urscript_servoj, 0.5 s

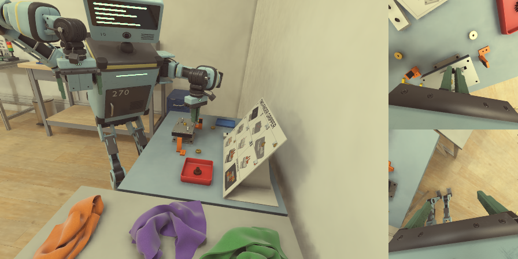R joints 11 135 35 115 133 -81 42, 408 -288 294, 0 0 -100, 0 -100 0, 110. L joints 112 36 -75 101 87 -102 69, 514 166 132, 0 0 -100, 10 -100 0, 9. Torso joints 388. Base. Camera 1218 -418 531, -69 57 -45, 61 79 7
servoj([0.1970, 2.3534, 0.6037, 1.9994, 2.3173, -1.4186, 0.7291]) # right
rq_move(0) # right
servoj([1.9579, 0.6244, -1.3054, 1.7546, 1.5193, -1.7825, 1.2107]) # left
rq_move(235) # left
set_torso([0.388])
set_base([0.000, 0.000, 0.0000])

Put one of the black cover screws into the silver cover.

servoj([0.1985, 2.3539, 0.6049, 1.9992, 2.3186, -1.4195, 0.7297]) # right
servoj([1.9955, 0.4354, -1.3903, 1.7713, 1.5361, -1.7309, 1.8163]) # left
rq_move(255) # left
set_torso([0.387])
